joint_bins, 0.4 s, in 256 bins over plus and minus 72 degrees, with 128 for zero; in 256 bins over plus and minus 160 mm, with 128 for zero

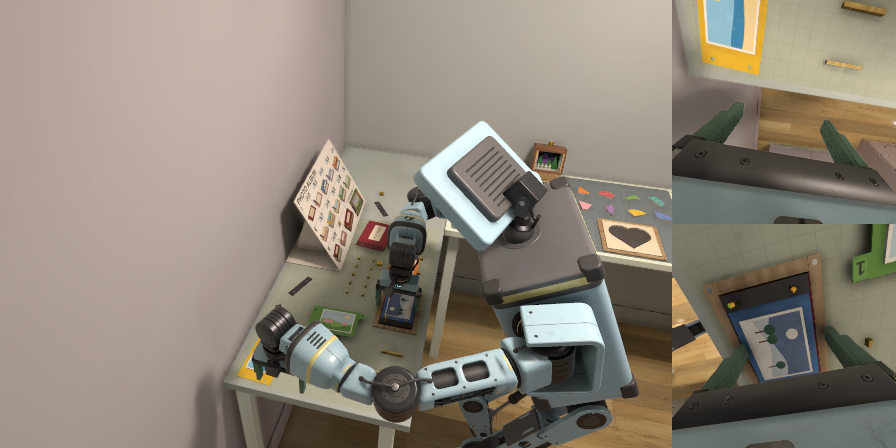R joints 89 40 -79 126 -112 96 1, 374 -144 21, 0 -1 -100, 99 -14 0, 107. L joints 105 22 -69 55 -109 96 -72, 660 224 92, 1 -1 -100, -98 20 -1, 108. Torso joints 401. Base. Camera 418 1006 1222, 10 -78 -61, -99 -13 0

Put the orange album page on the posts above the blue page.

129 128 129 129 130 129 129 254 128 128 128 128 128 128 128 249 128 128 128 128
